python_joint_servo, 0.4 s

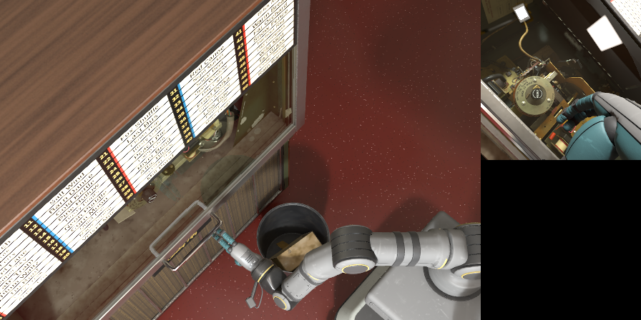R joints -44 72 6 89 45 -83 -17, 532 313 704, 83 1 -56, 56 0 83, 55, tips 13 6 104, 18 74 105, 3 74 105. Torso joints 433. Camera 94 551 2310, 32 -25 -91, -72 -69 -7
arm.servo_j([-0.769, 1.260, 0.101, 1.546, 0.788, -1.453, -0.303])
arm.gripper.move(0.055)
arm.move_thumb(0.013, 0.006, 0.104)
arm.move_index(0.018, 0.074, 0.105)
arm.move_middle(0.003, 0.074, 0.105)
torso.move(0.433)

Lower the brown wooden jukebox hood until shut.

arm.servo_j([-0.774, 1.245, 0.107, 1.569, 0.798, -1.466, -0.304])
arm.gripper.move(0.054)
arm.move_index(0.017, 0.072, 0.105)
arm.move_middle(0.003, 0.072, 0.105)
